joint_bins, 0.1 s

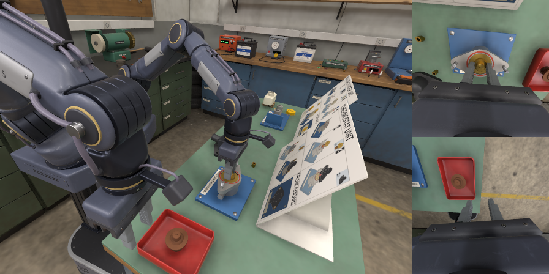R joints 15 23 7 89 -25 68 1, 477 -336 171, 0 0 -100, 0 -100 0, 36. L joints -23 63 5 59 -24 69 28, 572 -33 83, 0 0 -100, -14 -99 0, 26. Torso joints 531. Camera 642 -484 493, -28 80 -54, 93 36 6

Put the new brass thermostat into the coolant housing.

128 128 128 128 128 128 128 83 128 128 128 128 128 128 128 83 128
